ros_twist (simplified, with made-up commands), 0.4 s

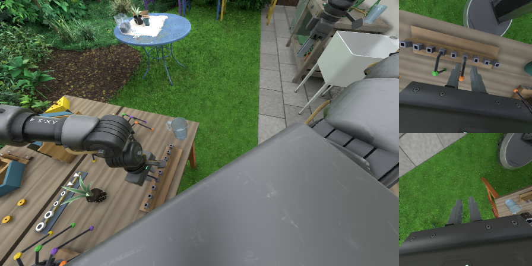R 395 -704 426, 12 7 -99, -54 84 0, 16. L 341 61 160, -3 -3 -100, -70 71 0, 24. Base. Camera 110 -36 717, 46 -28 -84, -51 -86 0

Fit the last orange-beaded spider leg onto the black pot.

right_twist: {linear: {x: 0.000, y: 0.000, z: 0.000}, angular: {x: 0.00, y: 0.00, z: 0.00}}
right_gripper: {position: 0.016}
left_twist: {linear: {x: 0.002, y: -0.003, z: -0.079}, angular: {x: 0.00, y: 0.00, z: 0.00}}
left_gripper: {position: 0.024}
cmd_vel: {linear: {x: 0.000, y: 0.000}, angular: {z: 0.000}}
